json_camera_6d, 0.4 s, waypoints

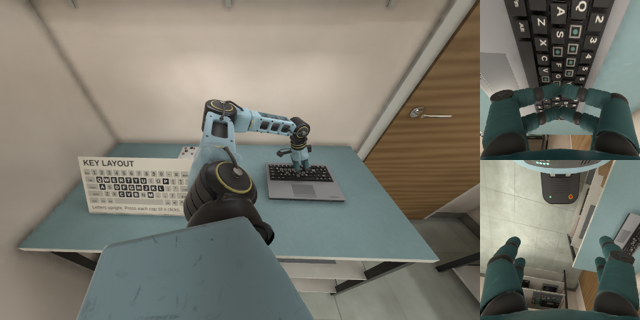R 229 131 64, 0 74 67, -22 -66 72, 112, tips 19 -66 131, 19 66 131, -19 66 131, -19 -66 131. L 277 37 740, 28 71 65, 0 -68 74, 0, tips 19 7 107, 19 -7 107, -19 -7 108, -19 6 108. Base. Head 77 42. Camera 1376, 0 -74 -68
{"right": {"position": [0.229, 0.131, 0.064], "rotation": [-0.976, 0.148, -0.163, -0.220, -0.658, 0.720], "gripper": 0.112, "thumb": [0.019, -0.066, 0.131], "index": [0.019, 0.066, 0.131], "middle": [-0.019, 0.066, 0.131], "ring": [-0.019, -0.066, 0.131]}, "left": {"position": [0.277, 0.037, 0.740], "rotation": [-0.960, 0.205, 0.192, 0.002, -0.677, 0.736], "gripper": 0.000, "thumb": [0.019, 0.007, 0.107], "index": [0.019, -0.007, 0.107], "middle": [-0.019, -0.007, 0.108], "ring": [-0.019, 0.006, 0.108]}, "base": [0.000, 0.000, 0.000], "head": [1.350, 0.740]}

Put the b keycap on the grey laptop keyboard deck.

{"right": {"position": [0.229, 0.131, 0.064], "rotation": [-0.976, 0.148, -0.162, -0.220, -0.659, 0.719], "gripper": 0.112, "thumb": [0.019, -0.066, 0.131], "index": [0.019, 0.066, 0.131], "middle": [-0.019, 0.066, 0.131], "ring": [-0.019, -0.066, 0.131]}, "left": {"position": [0.155, -0.015, 0.783], "rotation": [-0.847, 0.511, -0.147, -0.470, -0.592, 0.654], "gripper": 0.012, "thumb": [0.019, 0.014, 0.109], "index": [0.019, -0.014, 0.109], "middle": [-0.019, -0.013, 0.109], "ring": [-0.019, 0.014, 0.109]}, "base": [0.000, 0.000, 0.000], "head": [1.348, 0.740]}
